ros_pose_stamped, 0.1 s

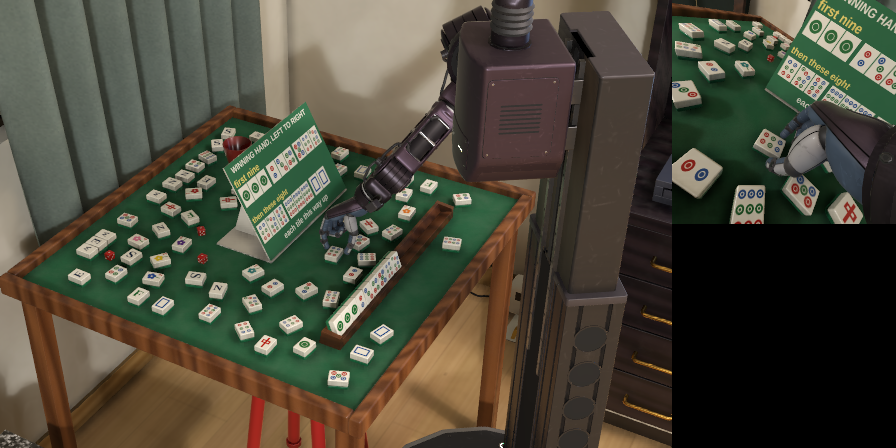R 295 -289 24, 13 23 -97, 88 -48 0, 20, tips 13 16 105, 13 62 105, 5 36 62, -8 33 55, -18 33 50. Base. Camera 476 1558 1367, -8 -82 -57, -100 10 0
pose: {position: {x: 0.2954, y: -0.2890, z: 0.0242}, orientation: {x: -0.852, y: -0.506, z: -0.114, w: 0.066}}
gripper: {position: 0.0201}
thumb: {thumb_x: 0.0129, thumb_y: 0.0162, thumb_z: 0.1046}
index: {index_x: 0.0126, index_y: 0.0617, index_z: 0.1051}
middle: {middle_x: 0.0048, middle_y: 0.0360, middle_z: 0.0620}
ring: {ring_x: -0.0082, ring_y: 0.0335, ring_z: 0.0555}
little: {little_x: -0.0177, little_y: 0.0332, little_z: 0.0495}
base: {forward: 0.0000, left: 0.0000, turn_left: 0.000}

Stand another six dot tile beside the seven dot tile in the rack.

pose: {position: {x: 0.2957, y: -0.2895, z: 0.0210}, orientation: {x: -0.853, y: -0.506, z: -0.114, w: 0.066}}
gripper: {position: 0.0147}
thumb: {thumb_x: 0.0129, thumb_y: 0.0202, thumb_z: 0.1046}
index: {index_x: 0.0126, index_y: 0.0577, index_z: 0.1051}
middle: {middle_x: 0.0047, middle_y: 0.0364, middle_z: 0.0616}
ring: {ring_x: -0.0082, ring_y: 0.0335, ring_z: 0.0549}
little: {little_x: -0.0174, little_y: 0.0332, little_z: 0.0495}
base: {forward: -0.0001, left: 0.0000, turn_left: 0.000}
